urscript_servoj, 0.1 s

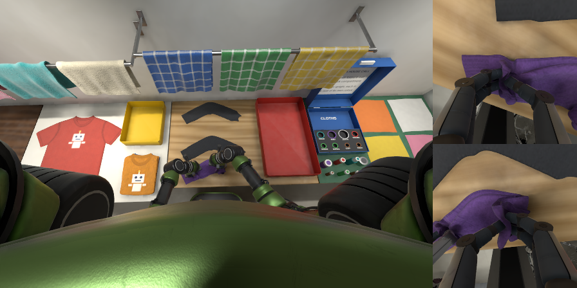R joints -30 -11 86 40 -59 104, 328 -8 54, 0 -1 -100, -1 -100 1, 0, tips 0 -7 142, 12 9 145, -12 9 145. L joints -8 -22 88 42 -52 99, 293 135 17, -1 3 -100, 39 -92 -3, 0, tips 0 7 141, 12 -11 145, -12 -11 145. Torso joints 816. Base. Head 0 69. Camera 86 0 1016, 36 0 -93, 0 -100 0
servoj([-0.5238, -0.1936, 1.5030, 0.6953, -1.0336, 1.8234]) # right
rq_move(255) # right
set_thumb([0.000, -0.007, 0.142]) # right
set_index([0.012, 0.009, 0.145]) # right
set_middle([-0.012, 0.009, 0.145]) # right
servoj([-0.1420, -0.3871, 1.5380, 0.7364, -0.9154, 1.7193]) # left
rq_move(254) # left
set_thumb([0.000, 0.007, 0.141]) # left
set_index([0.012, -0.011, 0.145]) # left
set_middle([-0.012, -0.011, 0.145]) # left
set_torso([0.816])
set_base([0.000, 0.000, 0.0000])
set_head([0.0005, 1.1990])

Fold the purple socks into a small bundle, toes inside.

servoj([-0.5475, -0.1655, 1.4432, 0.7051, -1.0005, 1.8127]) # right
set_thumb([0.000, 0.006, 0.136]) # right
set_index([0.012, -0.002, 0.141]) # right
set_middle([-0.012, -0.002, 0.141]) # right
servoj([-0.1420, -0.3825, 1.5257, 0.7400, -0.9100, 1.7135]) # left
rq_move(255) # left
set_thumb([0.000, -0.003, 0.137]) # left
set_index([0.012, 0.001, 0.140]) # left
set_middle([-0.012, -0.001, 0.141]) # left
set_head([0.0025, 1.1971])
